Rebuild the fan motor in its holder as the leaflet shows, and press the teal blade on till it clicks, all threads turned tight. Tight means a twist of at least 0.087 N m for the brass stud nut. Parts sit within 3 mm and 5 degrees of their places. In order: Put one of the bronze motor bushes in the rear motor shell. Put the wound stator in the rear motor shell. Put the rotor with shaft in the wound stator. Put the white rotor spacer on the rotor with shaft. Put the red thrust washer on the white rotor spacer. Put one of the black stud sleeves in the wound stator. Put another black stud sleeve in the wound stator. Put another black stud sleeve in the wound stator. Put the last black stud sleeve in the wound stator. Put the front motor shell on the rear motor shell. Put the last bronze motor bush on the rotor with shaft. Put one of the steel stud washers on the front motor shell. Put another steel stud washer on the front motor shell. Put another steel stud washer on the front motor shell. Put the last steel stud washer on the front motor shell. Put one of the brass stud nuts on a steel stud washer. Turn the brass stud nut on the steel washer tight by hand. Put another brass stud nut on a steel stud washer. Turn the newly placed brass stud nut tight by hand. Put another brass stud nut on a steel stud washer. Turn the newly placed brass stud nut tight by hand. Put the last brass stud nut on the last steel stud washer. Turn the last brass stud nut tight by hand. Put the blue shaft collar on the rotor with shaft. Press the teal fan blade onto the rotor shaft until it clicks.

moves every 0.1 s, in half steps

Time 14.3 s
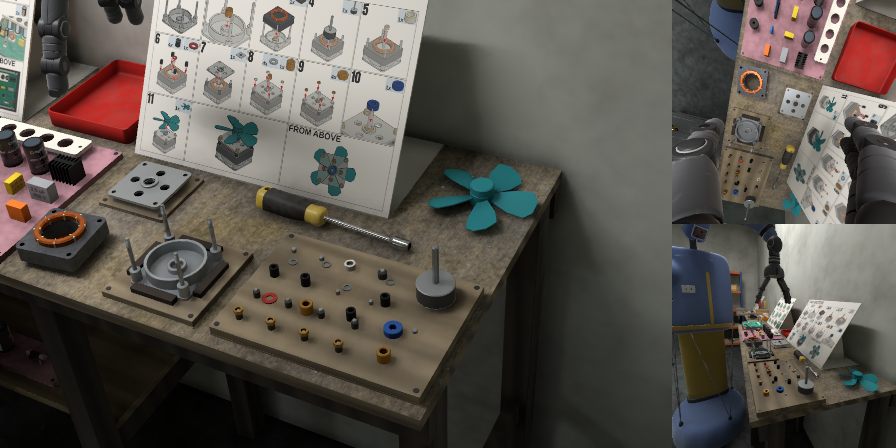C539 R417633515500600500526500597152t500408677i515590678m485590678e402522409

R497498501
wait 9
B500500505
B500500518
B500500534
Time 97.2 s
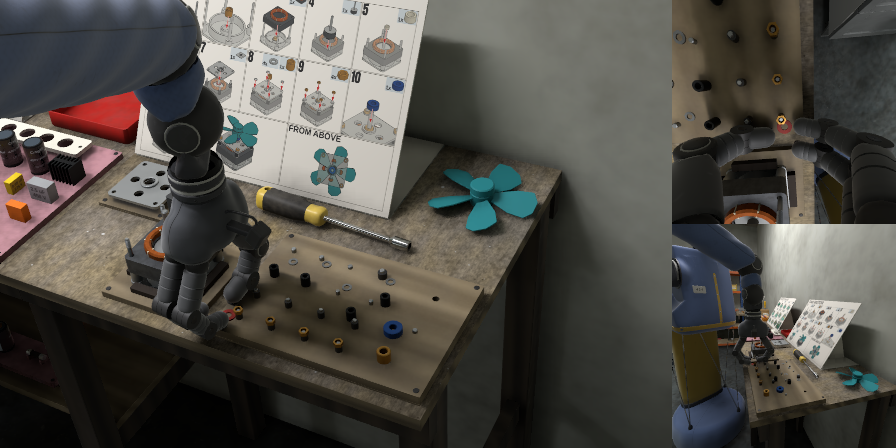C539 R455693457500600500441500419020t500478658i515520660m485521660e434558362

R499502502
R499502502
R497502501
R497498501
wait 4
Rt500500501
Rt500502501i500499501m500498500
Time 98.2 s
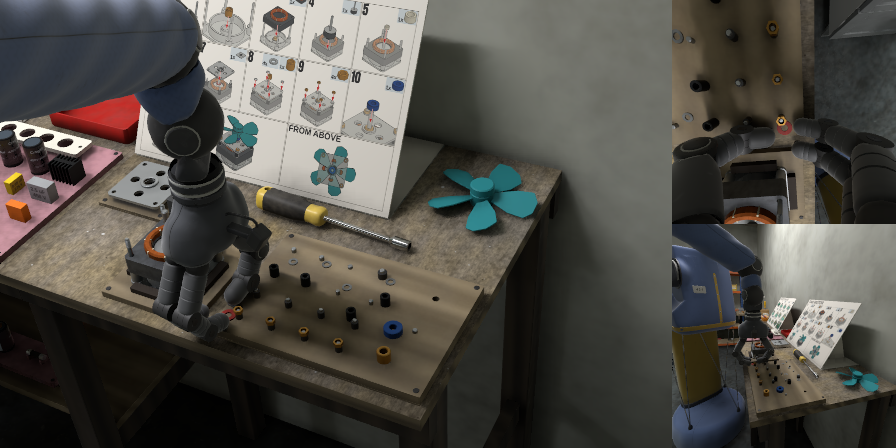C539 R455694457500600500441500419020t500478659i515520660m485521660e434558362

Rt500506500i500495500m500495500
Rt500505500
Rt500504500i500495500m500495500
Rt500503500i500495500m500495500
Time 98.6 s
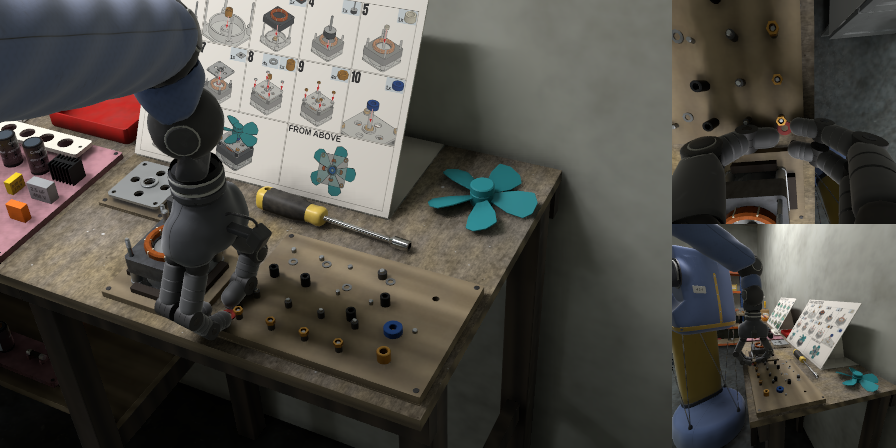C539 R455694457500600500441500419010t500483659i515516660m485515660e434558362

Rt500498500i500499500m500495500
Ri500500499m500495500
Rm500495500
Rt500501500i500499500m500500499
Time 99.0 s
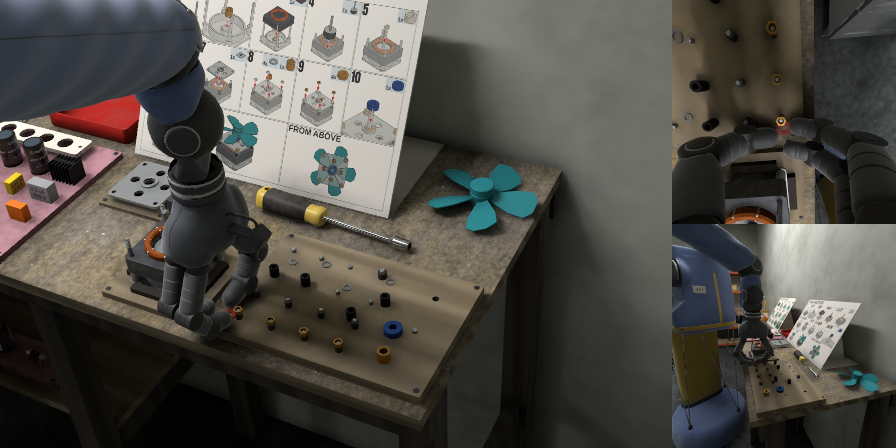C539 R455694457500600500441500419008t500482658i515516660m485509660e434558362

Rt500503500i500498500m500500499
Rt500503499i500497499m500500499
R499492502i500497499
R499486502
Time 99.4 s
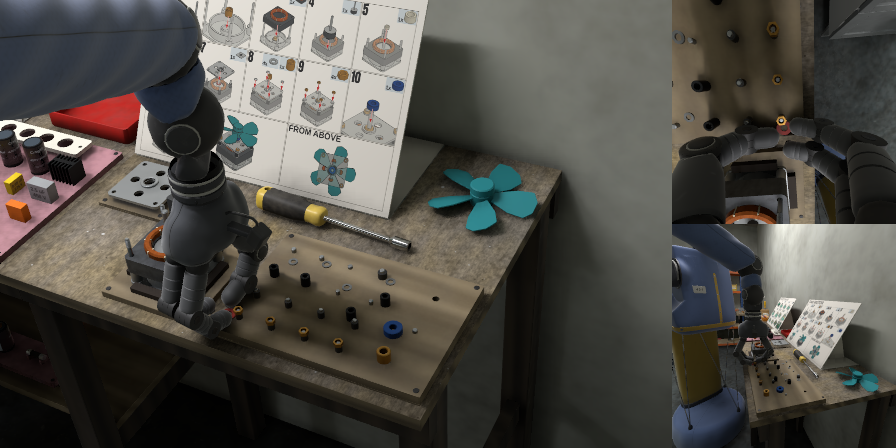C539 R455693457500600500441500419007t500483658i515515660m485510659e434558362

R497480501m500499500
R497476501
R499476502
R499478502
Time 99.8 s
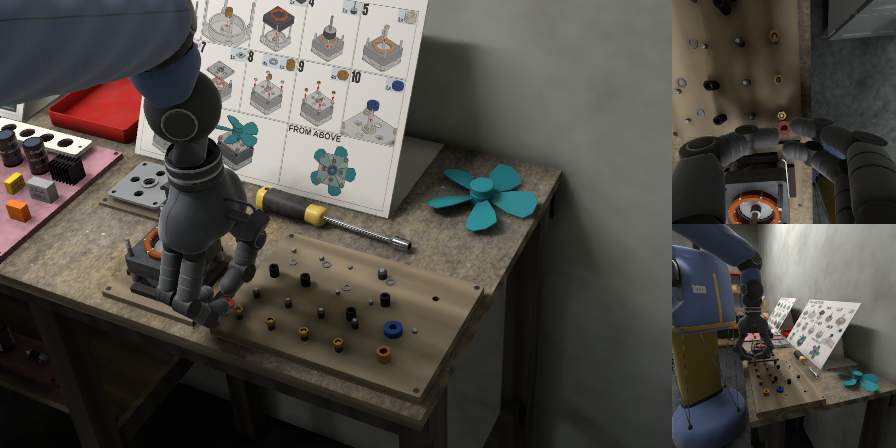C539 R455689457500600501441501419007t500483658i515516660m485509659e433556362

R499480502
R499484502
R497490501
hold
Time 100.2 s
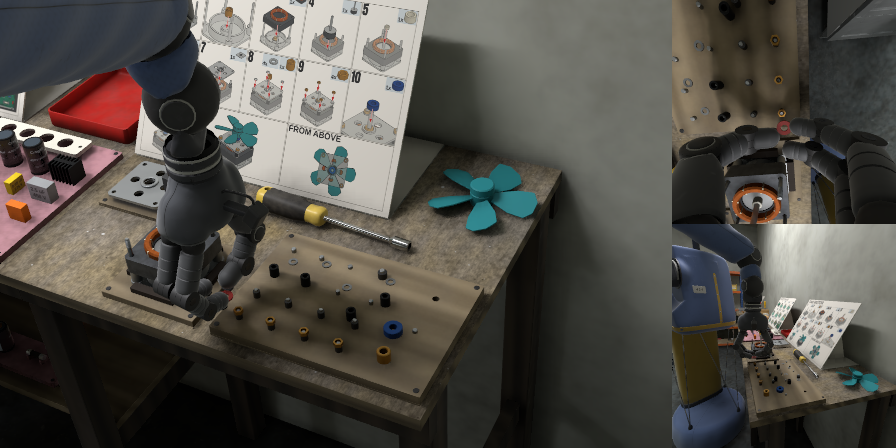C539 R455686457500600500441500419007t500483658i515516660m485509659e432554361

hold
R498484504
R494468506
R484452516500494500500
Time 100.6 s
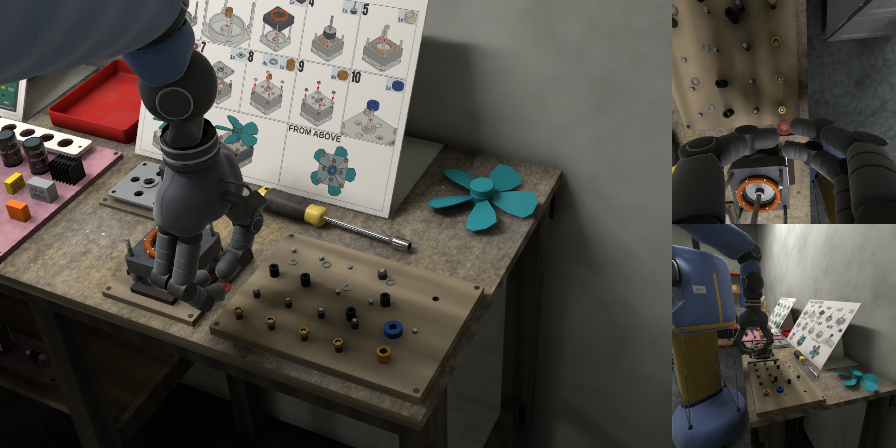C539 R454682457500600501441500419007t500483658i515516660m485509659e431552361

R473444529499488502500e489462519
R459442546497480501500
R448446558500474500500
R446456562500472500500
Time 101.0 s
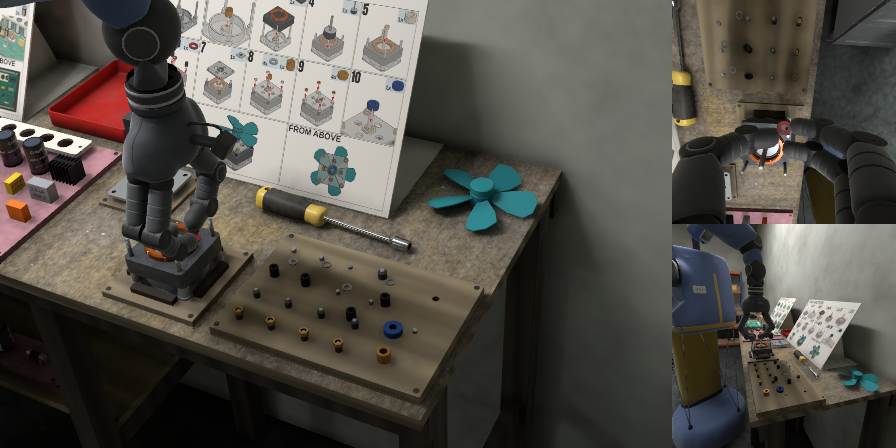C539 R445670467500600500455500411007t500483658i515516660m485509659e429543367

R450466555500474500500
R456472547500478500500
R463478539501482503500
R469488531501486503500e501490523
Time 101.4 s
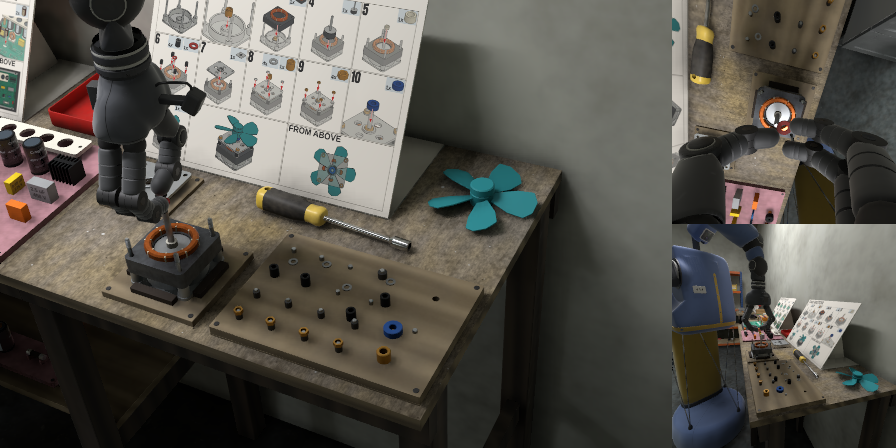C539 R436665477500600500470500405007t500483658i515516660m485509659e429538376

R479496523500490500500
R487500516500494500500
R492504511
R494506506
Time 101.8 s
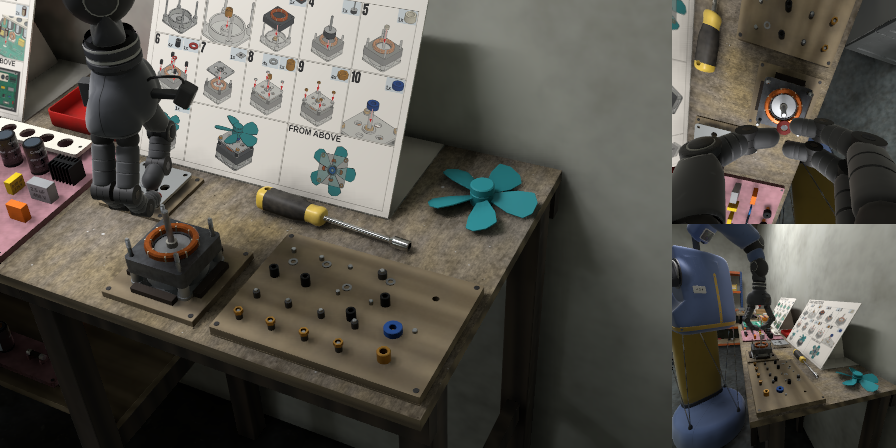C539 R434666479500600500473500404007t500483658i515516660m485509659e429537379

R496506503
R497504501500498500500
R497502501
R499500502500500500500
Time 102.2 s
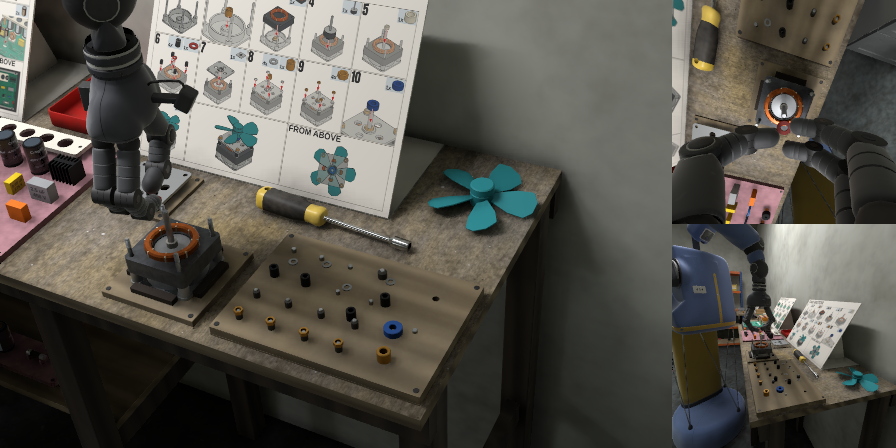C539 R434667479500600500474500403007t500483658i515516660m485509659e430538380

Rt500502500i500496498
hold
hold
hold
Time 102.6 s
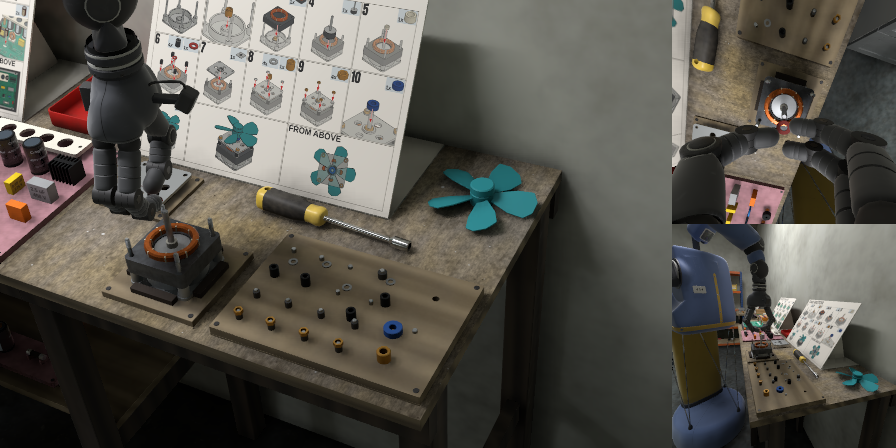C539 R434668479500600500474500403007t500483659i515515660m485509659e430538380

R499498502
R504498500
R507498499
R507498499
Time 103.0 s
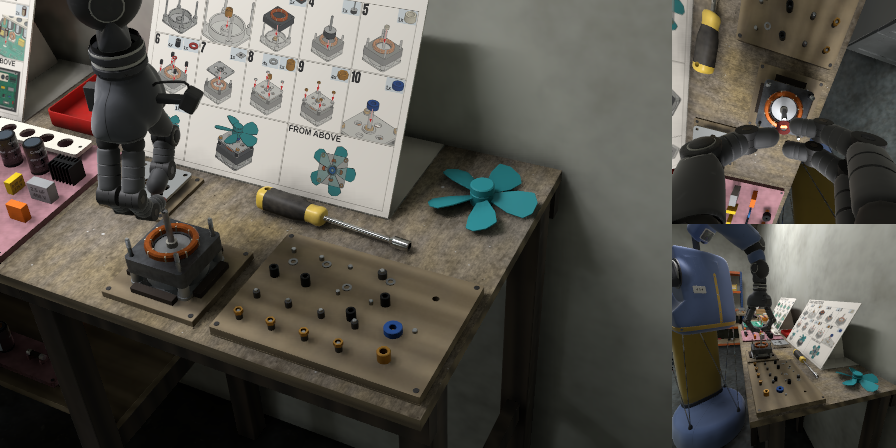C539 R435668479500600500474500403007t500483659i515515660m485509659e430539379

R507502499
R504506500
R500508500
R499508502
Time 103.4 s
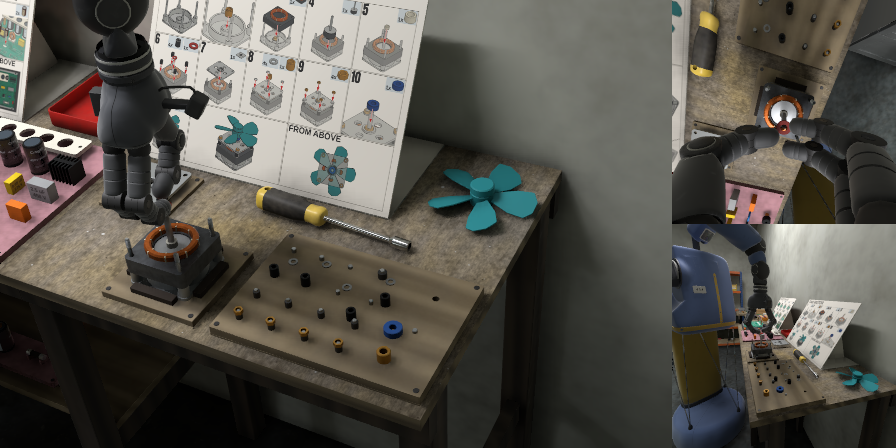C539 R436669479500600500474500403007t500483659i515515660m485509659e431540379

R496508503
R496508503
R497508501
R499508502t500503498m500499500
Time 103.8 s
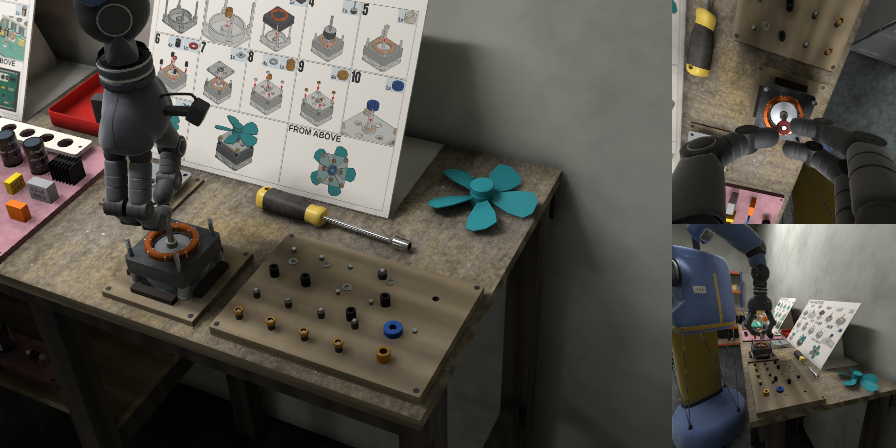C539 R436671479500600500474500403007t500483659i515515660m485509659e431541380

R498508504
R498510504
R497510501
R497508501
